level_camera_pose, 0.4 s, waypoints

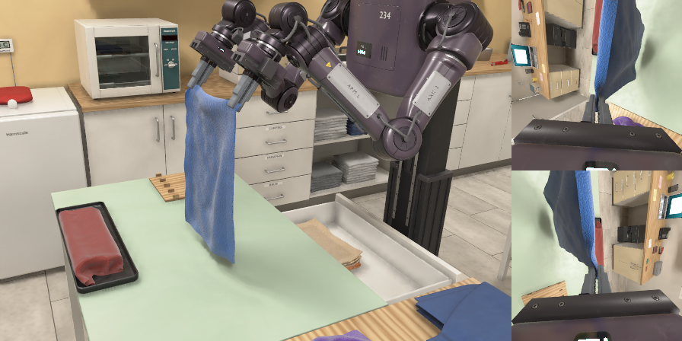R -145 264 1204, -51 81 -29, -71 -58 -39, 4. L -37 261 1014, -51 81 -29, 71 59 39, 4. Base. Camera 1482, 1 38 93, 100 -2 0
R464566551449581471429442461004 L491565504449581471571559539004 B500500500

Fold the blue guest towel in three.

R465566550449581471429441461004 L492565503449581471571559539004 B494454473
